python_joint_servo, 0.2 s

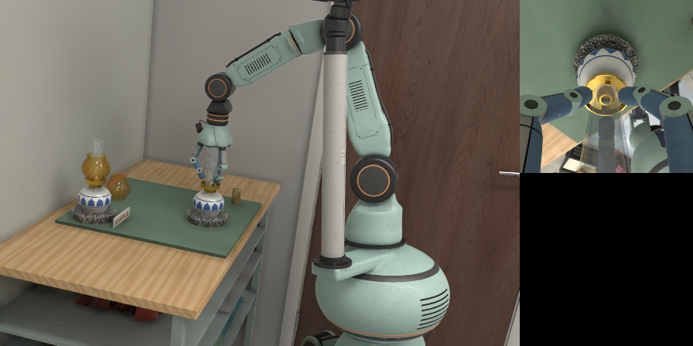R joints -36 8 111 -8 52 164, 332 238 143, 0 0 -100, -56 -83 0, 31, tips 0 -25 146, 20 11 146, -21 12 147. Torso joints 161. Base. Camera -903 1182 640, 71 -64 -29, -64 -76 12
arm.servo_j([-0.620, 0.134, 1.942, -0.138, 0.912, 2.856])
arm.gripper.move(0.031)
arm.move_thumb(0.000, -0.025, 0.146)
arm.move_index(0.020, 0.011, 0.146)
arm.move_middle(-0.021, 0.012, 0.147)
torso.move(0.161)
base.move(0.000, 0.000, 0.000)

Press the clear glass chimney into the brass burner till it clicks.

arm.gripper.move(0.052)
arm.move_thumb(0.000, -0.033, 0.146)
arm.move_index(0.029, 0.017, 0.146)
arm.move_middle(-0.030, 0.018, 0.146)
